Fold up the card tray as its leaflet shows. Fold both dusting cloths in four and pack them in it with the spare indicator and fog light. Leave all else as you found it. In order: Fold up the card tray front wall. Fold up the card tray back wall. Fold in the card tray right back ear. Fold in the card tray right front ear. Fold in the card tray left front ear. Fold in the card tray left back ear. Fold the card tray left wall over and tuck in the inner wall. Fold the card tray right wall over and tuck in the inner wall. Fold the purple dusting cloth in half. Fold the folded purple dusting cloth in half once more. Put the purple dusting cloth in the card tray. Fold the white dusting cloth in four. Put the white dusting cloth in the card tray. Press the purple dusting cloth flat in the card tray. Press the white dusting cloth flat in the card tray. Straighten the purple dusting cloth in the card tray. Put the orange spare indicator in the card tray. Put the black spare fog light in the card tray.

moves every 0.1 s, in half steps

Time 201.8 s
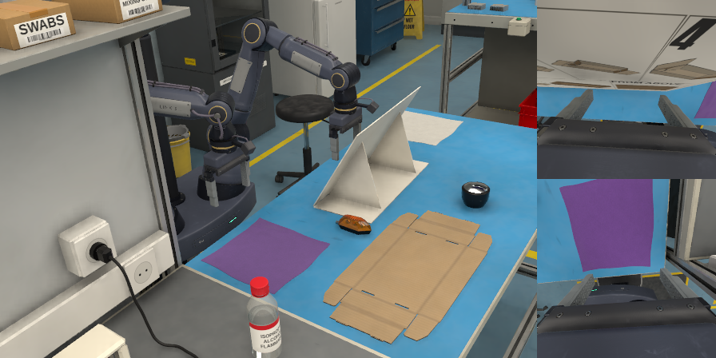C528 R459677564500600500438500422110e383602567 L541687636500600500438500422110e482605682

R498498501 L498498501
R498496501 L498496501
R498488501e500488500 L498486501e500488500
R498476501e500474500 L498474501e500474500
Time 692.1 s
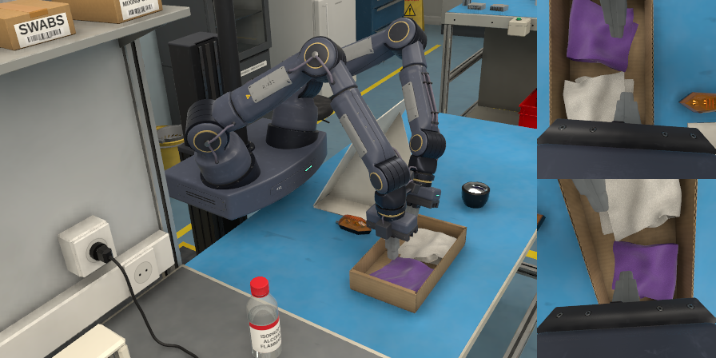C528 R556710531505600505575500434000e521597575 L570710556475592470425502566000e581604633

R485498475489496510500 L501490497507502489500
R488498483492496507500 L501494497
R492498490495498504500 L499496498502500495500
L498496501
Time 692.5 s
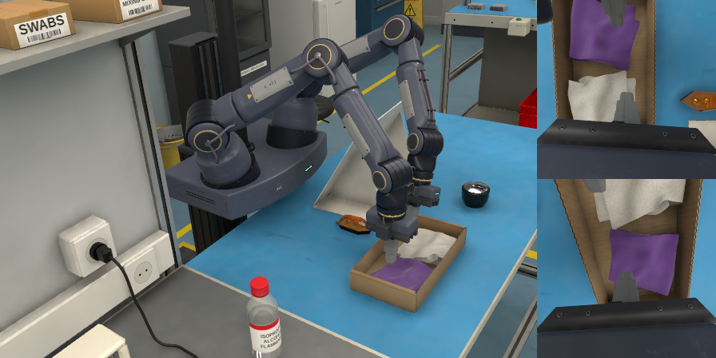C528 R554709528501600501576500435000e522599577 L570709555479594472426503567000e578601630

R497498499498500501500
hold
hold
R497500499 L497500499
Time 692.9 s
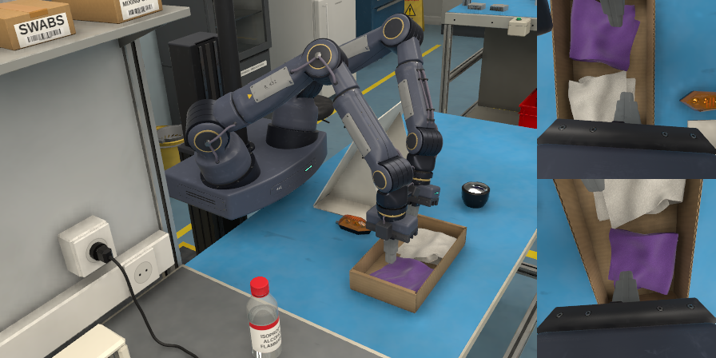C528 R554709528500600500576500435000e522599578 L570708555480594472426504567000e577600629

R497500497 L494500496499500503500
R496498493500498500500 L488500489
R494498489 L483498487498500505500
R493498485500498500500 L480498484496498506500
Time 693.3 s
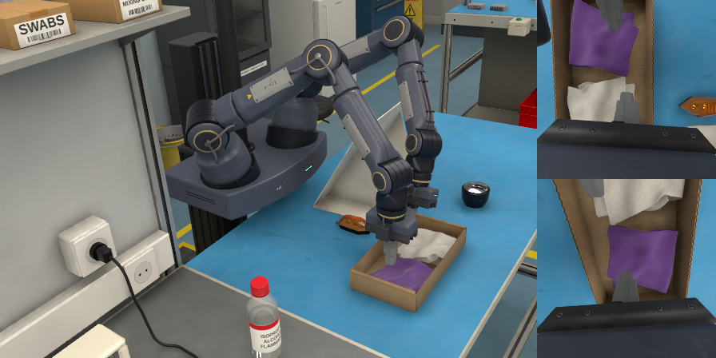C528 R554709526500600500577500436000e522599577 L568708553478593472426503567000e578601629

R492500484500498500500 L479500482496498506500
R492498484500498500500 L478500478496498506500
R492498484500496500500 L477498476496500508500
R493498485 L478498480496500508500
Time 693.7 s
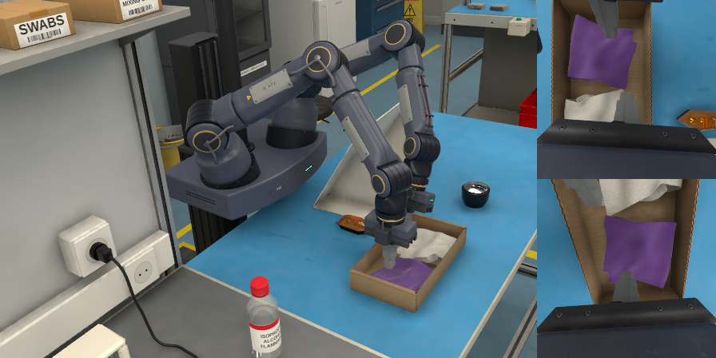C528 R553709523500600500578500438000e522599574 L564709549474591469425501566000e578604627

R493500485499498498500 L479500482496498506500
R492500484499498498500 L476498481494498506500
R492498484500498500500 L476498479494498506500
R492498484500498500500 L478500480496498508500
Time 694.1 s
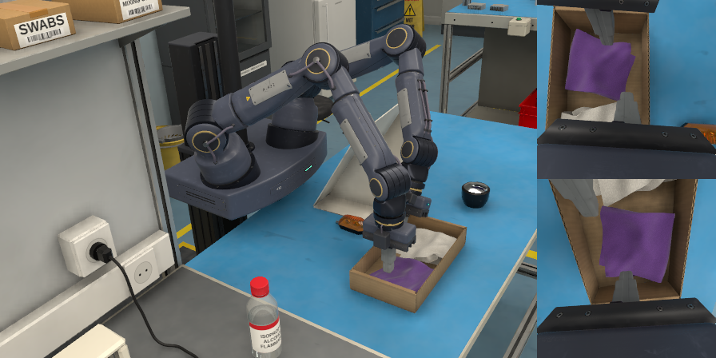C528 R551709519500600500579500439000e522600571 L559709544469588465424499565000e579606626

R492498484500498500500 L478498480496500508500
R492500484500498500500 L478498480496500506500
R493500485500496500500 L478500480496498506500
R493504485 L478500478496498506500
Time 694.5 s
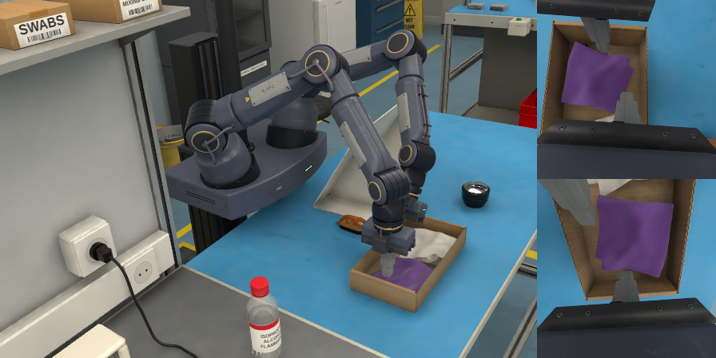C528 R550710516500600500580500440000e521600569 L555709540466586462424498564000e579610624

R494506487 L478498480496498506500
R494510489 L476498481496500508500
R495512491 L478500480496500508500
R496514493 L478504480496498506500
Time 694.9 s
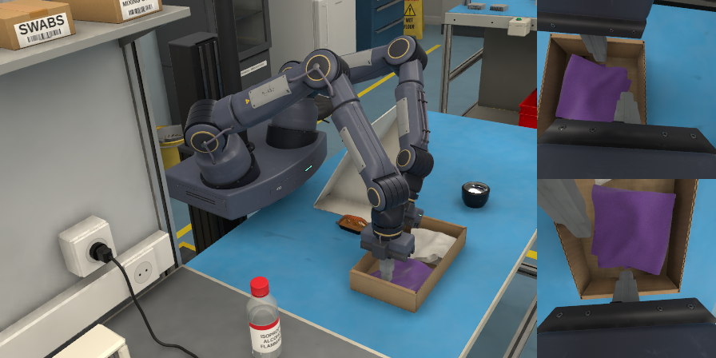C528 R549712513500600500581500441000e522602566 L551709536461583460423495564000e579613622

R496514495 L479506482495498504500
R497516497 L480510484
R497516499 L482516485
R498516501 L485520488
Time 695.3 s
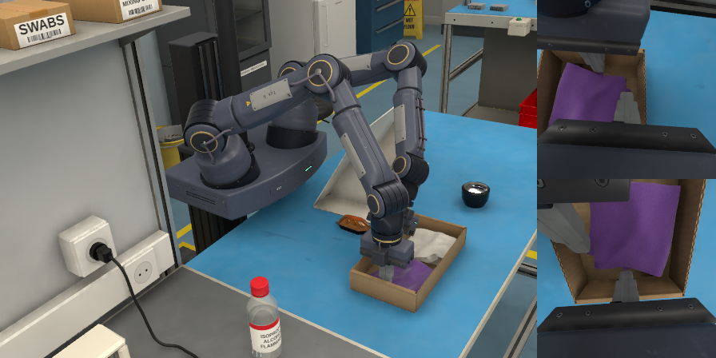C528 R549715512500600500581500441000e522604565 L547711532460582458423495564000e578616619

R498516501 L489522493
R498514501e501510489 L494520496
R500512500 L497518499
R500506500 L498514501
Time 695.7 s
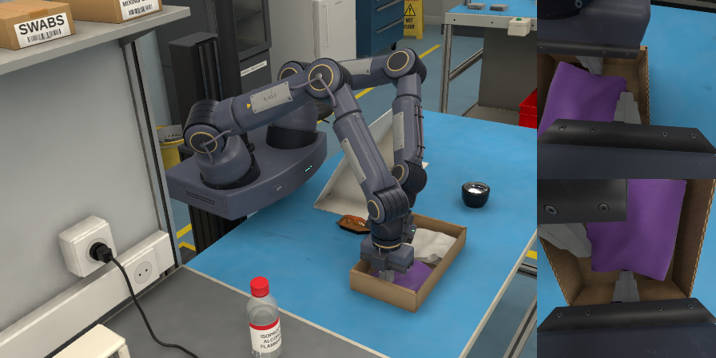C528 R549719512500600500581500441000e523606563 L546716530460582458423495564000e578620616

R499504503 L499508503
hold
L498500501
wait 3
L499500503
hold
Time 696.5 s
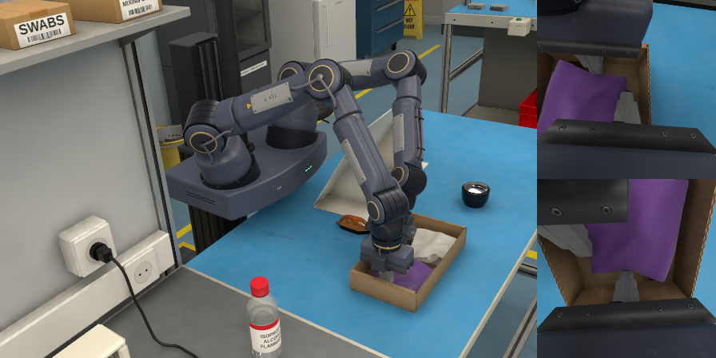C528 R549719512500600500581500441000e523607563 L546717530460582458423495564000e578621616

L499502503
L498504501
L498506501
L499504503
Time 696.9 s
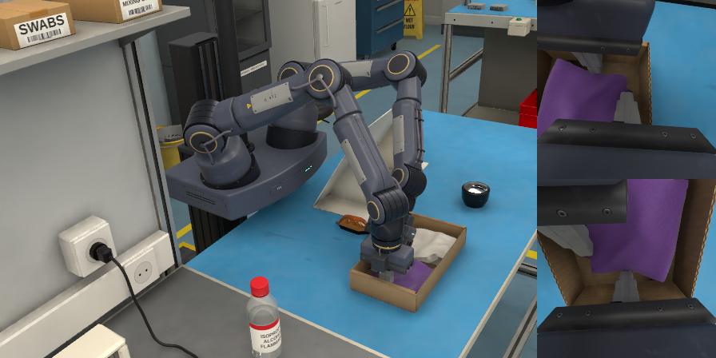C528 R549719512500600500581500441000e523607563 L546719530460582458423495564000e578622616

L501504502
L501504502
L498498501
hold
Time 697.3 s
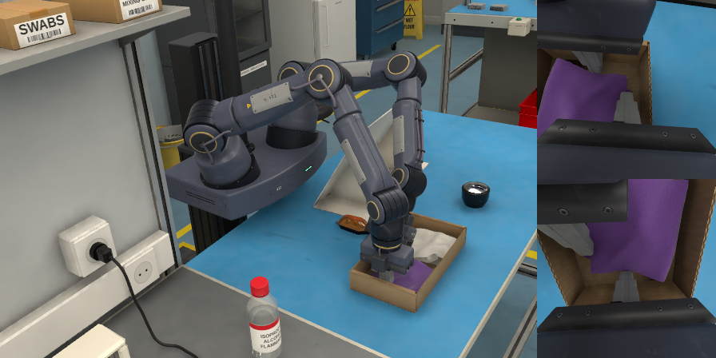C528 R549719512500600500581500441000e523607563 L546719530460582458423495564000e578622616

hold
hold
hold
hold
hold
L499500503
L499502503
hold
L498502501
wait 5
R501500502
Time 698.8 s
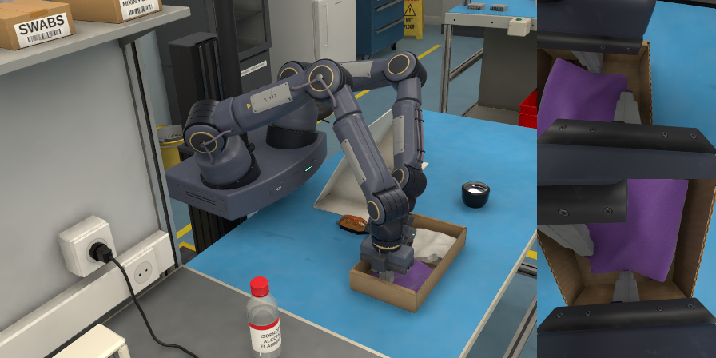C528 R549719512500600500581500441000e523607563 L546719530460581458423495564000e578622616

R501500504
R501500504
R501502502 L499504503
R501502502
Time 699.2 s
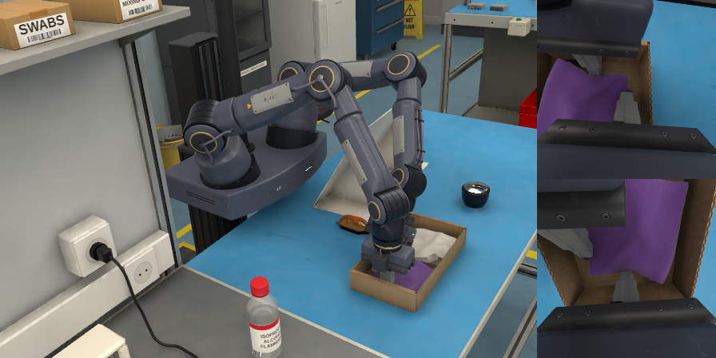C528 R550720512500600500581500441000e523607563 L546719530460581458423496564000e578622616

R499504503 L498502501
hold
R498504501
R498498501
